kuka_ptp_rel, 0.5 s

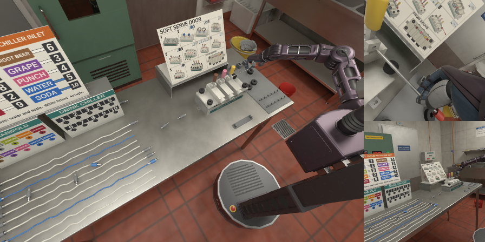R joints 105 22 -114 81 78 -47 48, 620 -27 955, 0 -3 -100, 94 33 -1, 2, tips 12 31 105, 20 47 105, 5 45 106, -8 35 50, -18 34 46. Torso joints 619. Base. Camera -60 638 1703, 48 -18 -86, -29 -96 4

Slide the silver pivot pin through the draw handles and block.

PTP_REL {A1 -0.06, A2 -1.16, A3 0.23, A4 0.20, A5 -0.71, A6 -0.54, A7 1.62}
GRIP(0.0)
